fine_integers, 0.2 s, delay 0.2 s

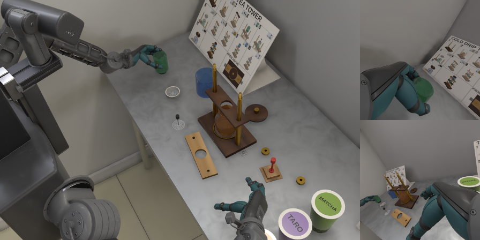R 391 -351 1003, 7 82 -57, 100 -9 0, 96, tips 15 -12 123, 21 106 124, 4 106 125, -13 107 122. L 692 325 866, 60 -60 -53, -71 -71 1, 64, tips 15 -8 124, 21 -86 125, 4 -87 125, -12 -87 121. Base. Camera -23 -696 2010, 38 50 -78, 73 -68 -8
39108,-35144,100340,-17247,-15854,-9014,9600,1494,-1204,12306,2109,10566,12424,397,10633,12532,-1252,10669,12162,69194,32495,86562,22711,-9351,12611,6379,1507,-786,12428,2063,-8632,12535,432,-8697,12539,-1227,-8738,12140,0,0,0

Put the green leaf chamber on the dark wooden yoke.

39125,-35135,100347,-17247,-15846,-9004,9600,1492,-1200,12307,2113,10562,12425,393,10631,12533,-1256,10666,12164,69199,32507,86563,22709,-9346,12609,4993,1494,-1479,12429,2060,-7811,12535,435,-7882,12541,-1225,-7919,12140,-2,11,1
